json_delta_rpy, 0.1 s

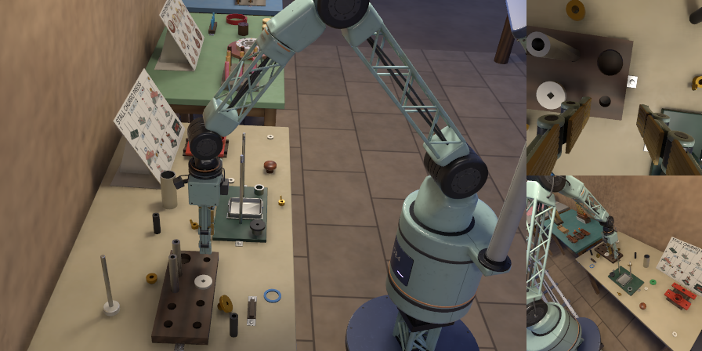R 750 -60 102, 0 -2 -100, -27 -96 2, 70. Base. Camera 932 1166 1185, -22 -79 -57, -97 24 4

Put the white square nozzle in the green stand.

{"arm": {"position": {"x": 5.9, "y": 21.4, "z": 0.6}, "rotation": {"roll": 0.0, "pitch": -1.3, "yaw": -0.4}}}
